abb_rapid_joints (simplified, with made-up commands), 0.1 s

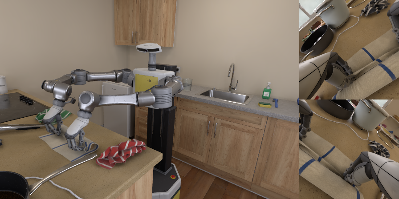R joints 85 39 -73 61 -104 72 -139, 762 -102 934, -22 0 -98, 98 0 -22, 0, tips 18 47 135, 27 56 136, 6 53 135, -11 51 132. L joints 84 41 -79 85 71 -72 64, 765 109 934, -23 0 -97, -97 0 23, 0, tips 18 -45 133, 24 -60 135, 7 -60 135, -11 -55 132. Torso joints 655. Base. Camera 1168 821 1400, -77 -57 -28, -61 79 4
T_ROB_R: MoveAbsJ [85.3,39.1,-73.0,61.2,-103.8,71.5,-138.6], v10, fine, tool0;
T_ROB_R: g_MoveTo 0.0;
T_ROB_R: Set_thumb [17.8,46.5,134.6];
T_ROB_R: Set_index [26.7,55.9,136.3];
T_ROB_R: Set_middle [5.8,53.0,134.8];
T_ROB_R: Set_ring [-11.0,51.2,131.6];
T_ROB_L: MoveAbsJ [84.4,41.3,-78.6,84.6,70.8,-72.2,64.0], v10, fine, tool0;
T_ROB_L: g_MoveTo 0.0;
T_ROB_L: Set_thumb [17.7,-44.7,132.6];
T_ROB_L: Set_index [24.1,-59.6,134.9];
T_ROB_L: Set_middle [7.0,-59.7,134.8];
T_ROB_L: Set_ring [-11.1,-54.9,131.8];
Set_torso [654.8];
Set_base [0.0,0.0,0.0];

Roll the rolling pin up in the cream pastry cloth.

T_ROB_R: MoveAbsJ [85.2,39.2,-73.1,61.3,-103.8,71.5,-138.5], v10, fine, tool0;
T_ROB_R: Set_thumb [22.8,86.4,111.6];
T_ROB_R: Set_index [18.1,29.8,123.6];
T_ROB_R: Set_middle [5.5,42.8,129.3];
T_ROB_R: Set_ring [-11.0,50.9,131.6];
T_ROB_L: MoveAbsJ [84.4,41.3,-78.6,84.7,70.7,-72.2,64.1], v10, fine, tool0;
T_ROB_L: Set_thumb [17.7,-52.8,129.5];
T_ROB_L: Set_index [23.1,-52.7,132.4];
T_ROB_L: Set_middle [6.7,-55.8,133.0];
T_ROB_L: Set_ring [-11.1,-55.2,131.8];
